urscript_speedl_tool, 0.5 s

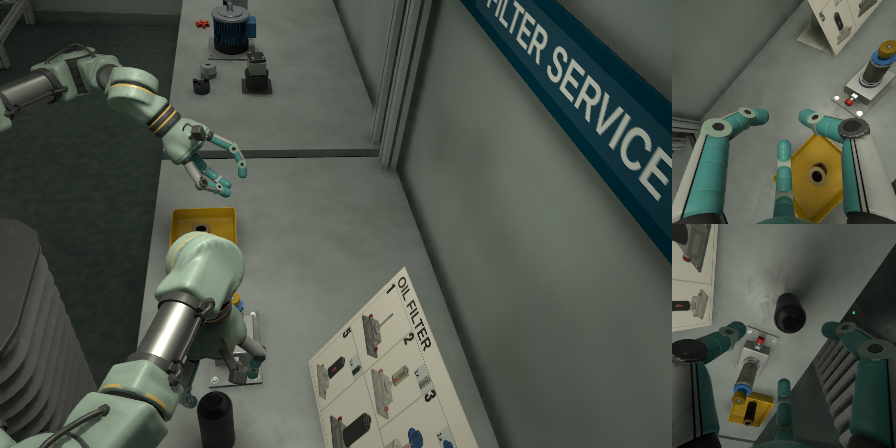R -115 735 438, -1 100 0, -100 -1 -4, 95, tips 0 -56 147, 48 28 146, -48 28 147. L -145 680 821, 72 67 -17, -23 0 -97, 40, tips 0 28 147, 25 -14 147, -24 -14 146. Base. Camera 931, 7 68 73, 100 -10 0

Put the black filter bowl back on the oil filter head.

speedl(in_tool([0.017, 0.003, 0.038, 0.00, -0.01, -0.71]), a=5) # right
rq_move(84) # right
set_thumb([0.000, 0.000, 0.000]) # right
set_index([0.000, 0.000, 0.000]) # right
set_middle([0.000, 0.000, 0.000]) # right
speedl(in_tool([0.000, 0.001, 0.000, 0.00, 0.00, 0.00]), a=5) # left
rq_move(182) # left
set_thumb([0.000, 0.000, 0.000]) # left
set_index([0.000, 0.000, 0.000]) # left
set_middle([0.000, 0.000, 0.000]) # left
set_base([0.000, 0.000, 0.000])
